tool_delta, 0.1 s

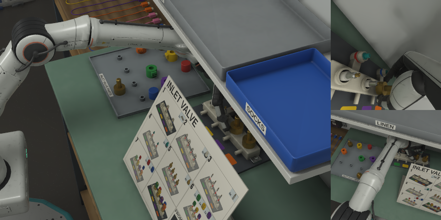R 180 1067 1099, 6 84 -54, 100 -2 7, 24, tips 20 35 177, 21 96 178, 9 64 89, -14 61 80, -31 59 73. Base. Camera 1130, -2 68 74, 100 3 0

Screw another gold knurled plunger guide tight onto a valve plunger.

R500498500480495471501t501499499i500501500m500497511r500498508l500498505 B500500500
